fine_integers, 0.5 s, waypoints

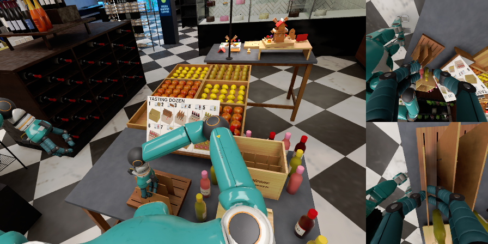R 347 43 170, 0 0 -100, 88 -47 0, 0, tips 0 -9 145, 12 6 146, -12 6 145. L 435 316 426, 1 -49 -87, 100 1 1, 26, tips 0 22 146, 12 -21 147, -12 -21 147. Base. Camera -132 -125 902, 79 -2 -61, -11 -99 -11
34683,4326,16961,26925,16182,-71,0,0,-856,14452,1151,608,14620,-1152,629,14548,43545,31588,42647,19216,19349,-5001,2556,0,2177,14572,1152,-2089,14675,-1152,-2088,14674,0,0,0

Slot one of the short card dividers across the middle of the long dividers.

34831,3501,21515,27065,15937,-53,45,0,1553,13090,1151,-1354,13638,-1151,-1027,13692,43537,31591,42660,19215,19349,-5000,2593,0,2172,14578,1152,-2125,14685,-1151,-2125,14684,-4,-6,-1
